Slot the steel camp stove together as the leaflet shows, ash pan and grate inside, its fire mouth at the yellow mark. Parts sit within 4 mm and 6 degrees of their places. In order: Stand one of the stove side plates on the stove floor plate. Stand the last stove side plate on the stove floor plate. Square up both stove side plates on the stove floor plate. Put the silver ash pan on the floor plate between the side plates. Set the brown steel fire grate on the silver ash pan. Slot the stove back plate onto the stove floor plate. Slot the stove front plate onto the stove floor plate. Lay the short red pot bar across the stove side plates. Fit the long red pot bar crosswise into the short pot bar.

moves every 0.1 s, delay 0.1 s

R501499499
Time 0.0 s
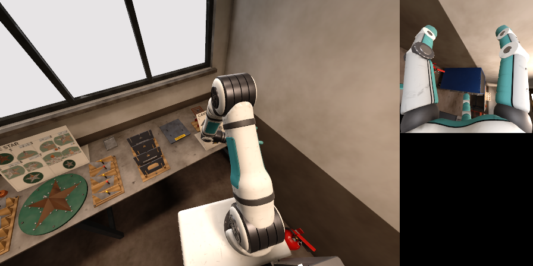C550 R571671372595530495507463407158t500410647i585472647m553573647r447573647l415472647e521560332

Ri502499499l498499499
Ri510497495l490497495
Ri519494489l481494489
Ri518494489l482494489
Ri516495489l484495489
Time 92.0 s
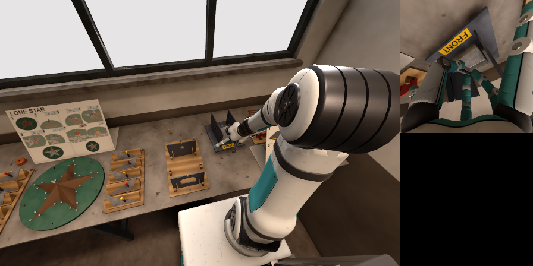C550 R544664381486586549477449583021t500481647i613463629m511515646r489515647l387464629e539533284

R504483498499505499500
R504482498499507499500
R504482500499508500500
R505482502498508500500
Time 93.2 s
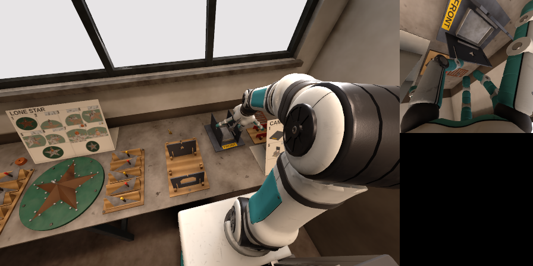C550 R554639390508590544518456588030t500477647i613463629m514519646r486519647l387463629e537532276

R511486518500518504500
R511488518500518505500
R511490517501517506500
R511492516501517506500
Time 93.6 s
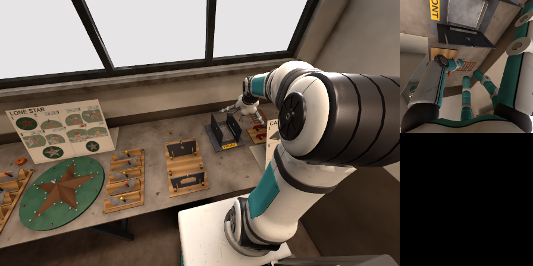C550 R559633398513591540544458579030t500477647i613463629m514519646r486519647l387463629e538533282

R511492516501517506500
R510493516502517507500
R510494515502517507500
R510495514502516507500
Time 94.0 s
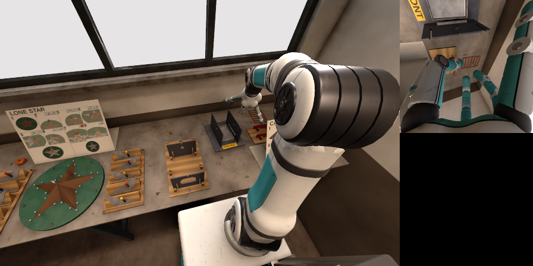C550 R564630405514591539568462563030t500477647i613463629m514519646r486519647l387463629e540534289

R510496514502516507500
R510497513502517507500
R510498513502517507500
R510499513502516507500
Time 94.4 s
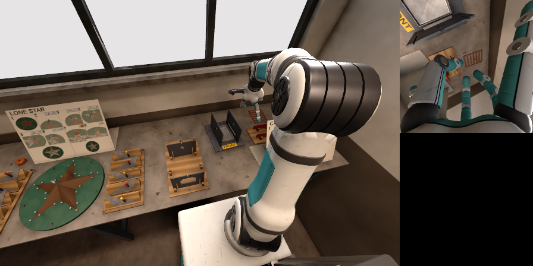C550 R568629411514592537585470542030t500477647i613463629m514519646r486519647l387463629e541536295

R510499513502516507500
R510499512502517507500
R510500512501517507500
R510501512501516506500
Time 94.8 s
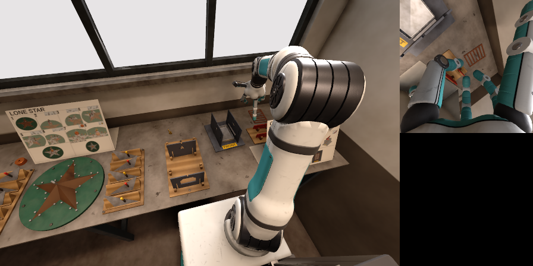C550 R572629417514592536596479518030t500477647i613463629m514519646r486519647l387463629e544539302

R510502511501516506500
R510502511501517507500
R510503511500517507500
R510504511500517507500
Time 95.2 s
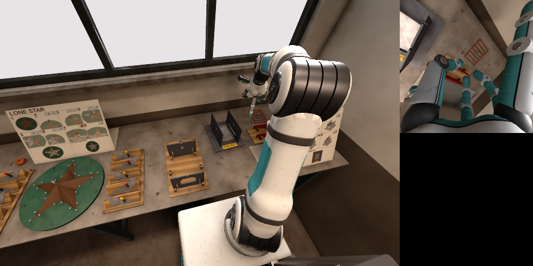C550 R577631423513593533599489492030t500477647i613463629m514519646r486519647l387463629e546542308

R511505510500517507500
R511505510500516507500
R511506510499516506500
R511507510499517506500
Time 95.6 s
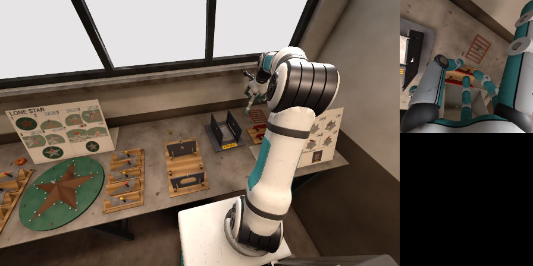C550 R581633428511595530594500467030t500477647i613463629m514519646r486519647l387463629e549546316

R511508510499517507500
R511508510499516507500
R512509510498516506500
R512511509498517506500
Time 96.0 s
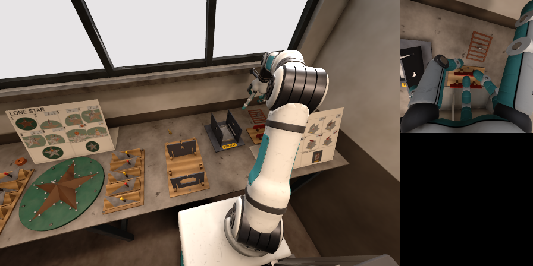C550 R586637432508597525582508444030t500477647i613463629m514519646r486519647l387463629e553553323

R512512509498517507500
R513513509498517507500
R514515510498516506500
R513517510498516506500
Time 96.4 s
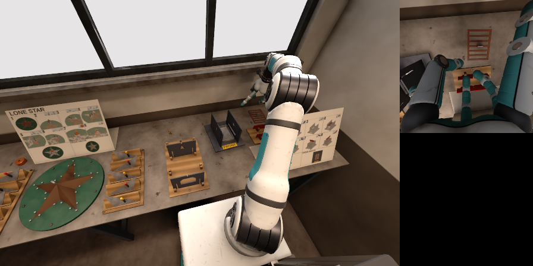C550 R592643437504598520563513424030t500477647i613463629m514519646r486519647l387463629e558562331

R514519509498517506500
R516521509498517506500
R517524510498517506500
R517528510499517505500
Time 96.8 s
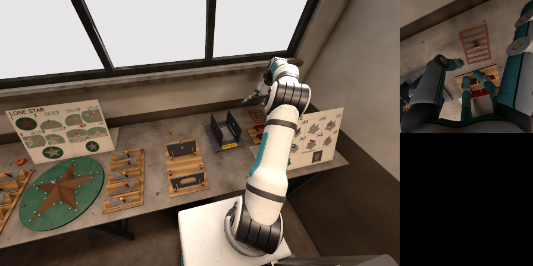C550 R599653441499599516540515410030t500477647i613463629m514519646r486519647l387463629e564574339

R517532509500516503500
R515533509501515502500
R509528506501512502500
R504519503501507501500
